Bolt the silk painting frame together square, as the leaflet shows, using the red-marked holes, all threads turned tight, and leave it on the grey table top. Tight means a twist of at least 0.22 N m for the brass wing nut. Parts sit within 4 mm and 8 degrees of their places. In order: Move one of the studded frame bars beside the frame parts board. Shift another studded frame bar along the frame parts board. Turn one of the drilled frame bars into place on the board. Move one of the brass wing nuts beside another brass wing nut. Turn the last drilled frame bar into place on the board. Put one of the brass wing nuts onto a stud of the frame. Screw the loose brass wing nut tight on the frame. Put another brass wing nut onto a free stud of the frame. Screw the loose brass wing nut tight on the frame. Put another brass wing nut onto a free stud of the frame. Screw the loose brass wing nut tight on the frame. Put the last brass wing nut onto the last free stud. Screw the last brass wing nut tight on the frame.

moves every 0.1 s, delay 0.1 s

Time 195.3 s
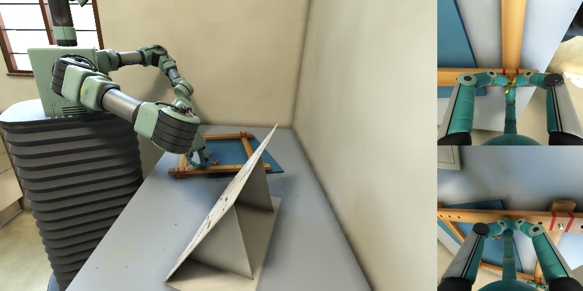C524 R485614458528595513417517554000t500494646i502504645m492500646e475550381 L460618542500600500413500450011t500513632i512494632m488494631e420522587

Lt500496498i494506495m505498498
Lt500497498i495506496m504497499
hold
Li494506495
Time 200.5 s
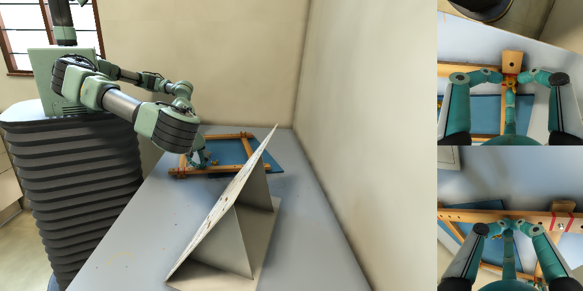C524 R485614458528595513417517554000t500494646i502504645m492500646e475550381 L460618541500600500437500578027t500522633i519489633m482489633e410559590

Lt500496500i495503500m504503500
Lt500496500i495503500m504503500
Lt500496500i495503500m505503500
Lt500496499i495503499m505503499
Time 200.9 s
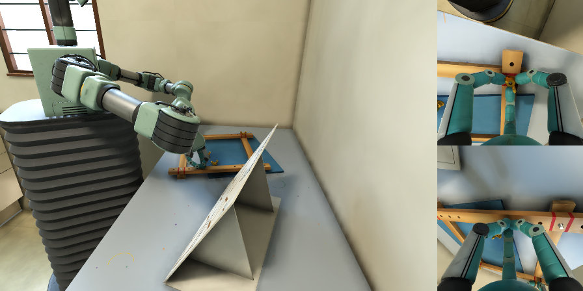C524 R485614458528595513417517554000t500494646i502504645m492500646e475550381 L460618541500600500438500578017t500518633i514492633m486492633e410559590

Lt500500499i495503499m500500499
Lt500498498i495503497m505503497
Lt500492495i488507490m512507490
Lt500487491i482511483m518511484
Lt500486490i480512480m519511483
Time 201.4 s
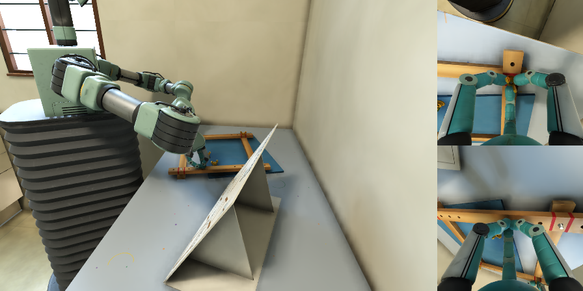C524 R485614458528595513417517554000t500494646i502504645m492500646e475550381 L460618541500600500438500578011t500515632i511493634m489494632e410559590

L500499501500512500500t500487491
L499499501500533500500
L499499501500552500500m519511484
L499499501500563499500
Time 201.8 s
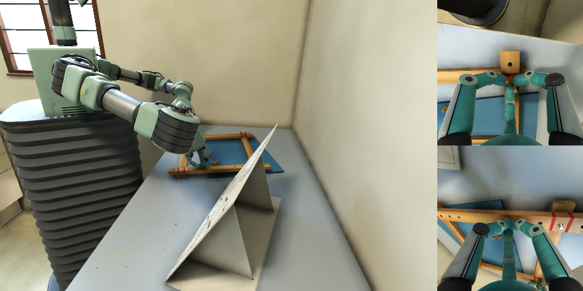C524 R485614458528595513417517554000t500494646i502504645m492500646e475550381 L460618541500600500454500589011t500514631i511493634m489493632e410558591

L499499501500568499500
L499499501500569500500
L499499501500570500500
L500499500500570500500
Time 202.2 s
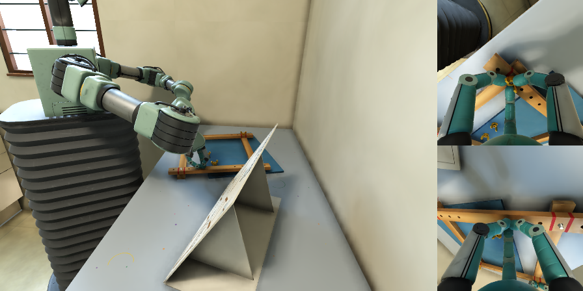C524 R485614458528595513417517554000t500494646i502504645m492500646e475550381 L460618541500600500528500596011t500514631i511493634m489494632e412551592

L500499500500569500500
L500499500500569500500
L499500500500569500500i484512485
L499500500500569500500
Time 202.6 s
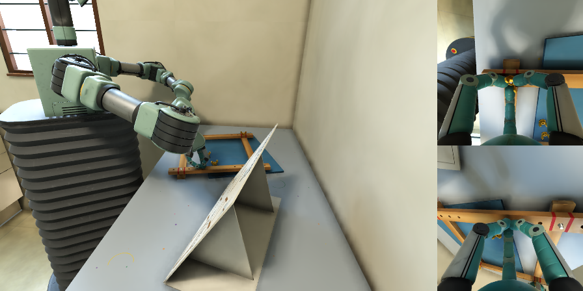C524 R485614458528595513417517554000t500494646i502504645m492500646e475550381 L460618541500600500592500539009t500514631i508493632m489494632e414542592

L499501500500570500500
L499501500500570500500
L499501500500569500500
L499502500500569500500
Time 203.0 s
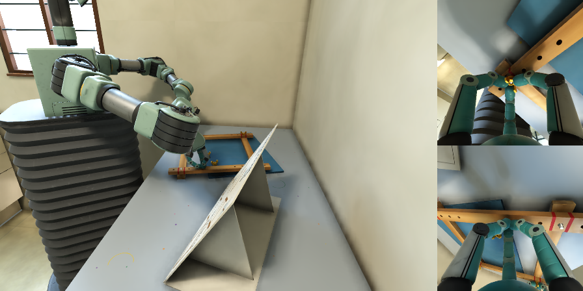C524 R485614458528595513417517554000t500494646i502504645m492500646e475550381 L460618542500600500596500471009t500514632i508493632m489494632e415538592

L499502499500569500500
L499502499500569500500
L499503499500569501500
L499503499500570501500
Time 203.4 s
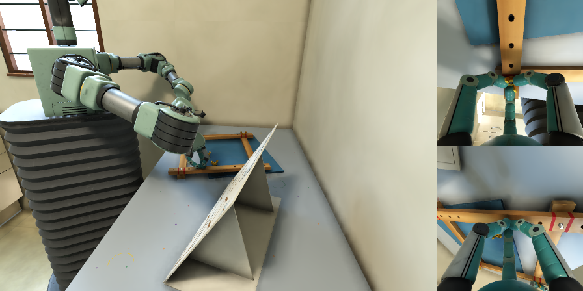C524 R485614458528595513417517554000t500494646i502504645m492500646e475550381 L460618542501600500547500412009t500514632i508493632m489494632e417532591

L499503499500564501500i485513486m519511483
L499503499500554500500
L498503499500544500500
L498503499500539500500
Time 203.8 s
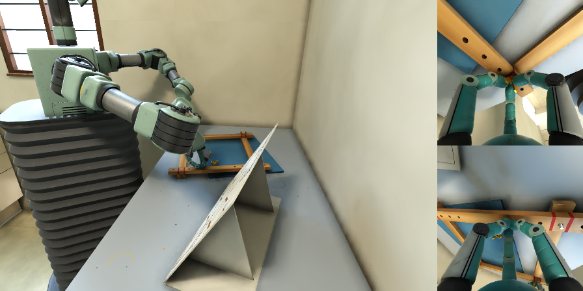C524 R485614458528595513417517554000t500494646i502504645m492500646e475550381 L460618542500600500480500402009t500514632i508493632m489494632e419527589

L498503499500537501500
L498503500500536501500
L498503500500535501500
L498503500500535500500t500486490i487514487
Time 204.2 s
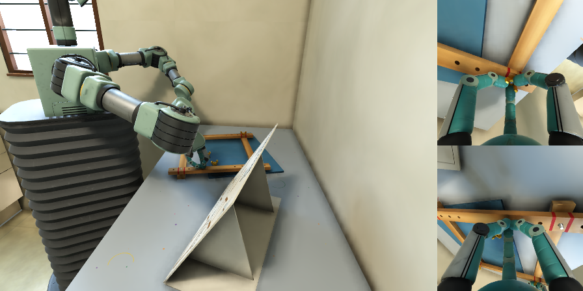C524 R485614458528595513417517554000t500494646i502504645m492500646e475550381 L460618542500600500441500419009t500514632i508493632m489494632e420524588

L498503500500535500500
L498503500500536500500
L498503500500532501500
L498503500500525501500
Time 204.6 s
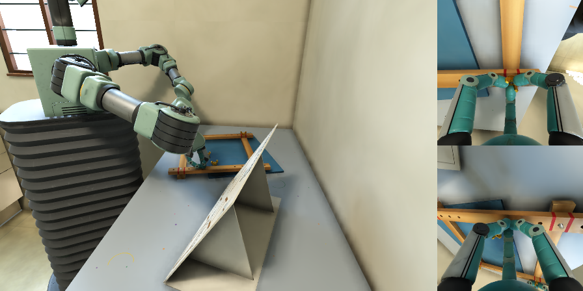C524 R485614458528595513417517554000t500494646i502504645m492500646e475550381 L461618541501600500414500449009t500515632i508493632m489495632e421522587

L497503500500518501500
L497503500500514500500i488515487m521509482
L497503501500512500500
L497503501500512500500
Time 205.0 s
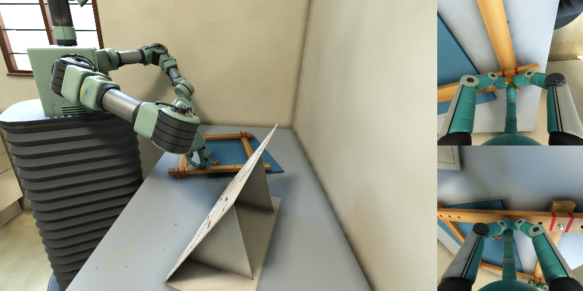C524 R485614458528595513417517554000t500494646i502504645m492500646e475550381 L461618541500600500405500468009t500515632i507492632m488496632e421521586

L497503501500512500500i489516488m521507482
L497503500501512500500
L497503500501512500500
L497503501501512501500t500486489i490517488m522507482
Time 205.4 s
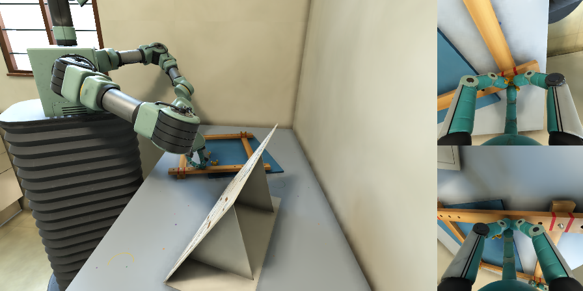C524 R485614458528595513417517554000t500494646i502504645m492500646e475550381 L461618541501600500402501481009t500515632i507492632m488496632e421520586

L497503501500512501500
L498503501500512501500
L497503501500512500500
L497503501500512500500i491518488m522506482
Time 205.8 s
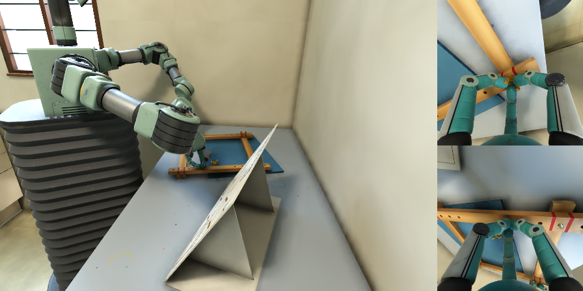C524 R485614458528595513417517554000t500494646i502504645m492500646e475550381 L461618541500600500400500494009t500515632i507492632m488496632e422519585

L497503501500512500500
L499499500500497500500
Li491519488m522505482
hold
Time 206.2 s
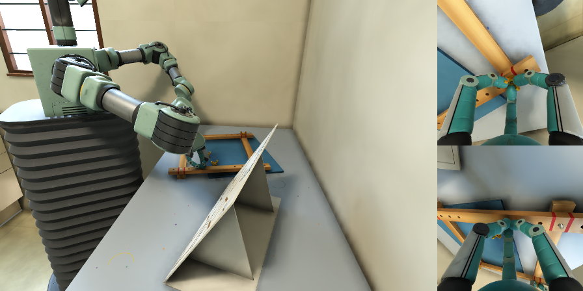C524 R485614458528595513417517554000t500494646i502504645m492500646e475550381 L461618541500600500400500499009t500515632i508493632m489496632e422519585

hold
hold
L499500500500506500500t500485488i491519487m521505482
L499501500500512500500
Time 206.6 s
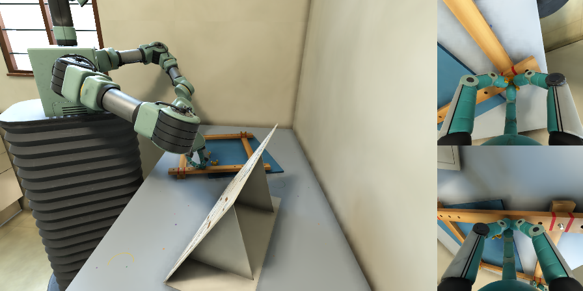C524 R485614458528595513417517554000t500494646i502504645m492500646e475550381 L461618541500600500400500497009t500515632i508493632m489496632e422519585

L499502499501517500500
L499502499501518500500
L499503499501519500500i492521487m521504482
L499504499500518500500
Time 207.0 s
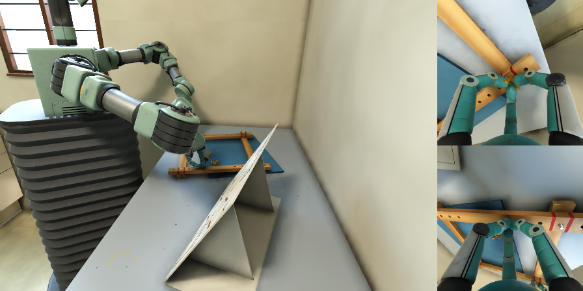C524 R485614458528595513417517554000t500494646i502504645m492500646e475550381 L461618541500600500401500516009t500515632i508492632m489496632e422518584

L499504500500514500500
hold
hold
Li492521488m522503483
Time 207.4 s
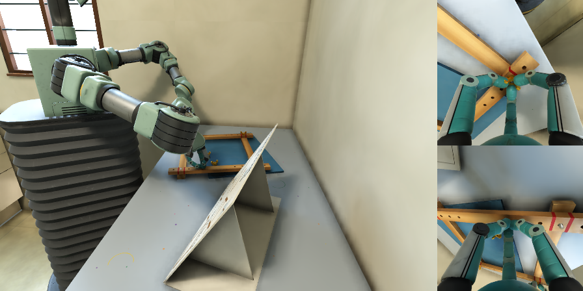C524 R485614458528595513417517554000t500494646i502504645m492500646e475550381 L461618541500600500403500526009t500515631i508493632m489497631e423518584

L499499500500500500500
hold
hold
hold
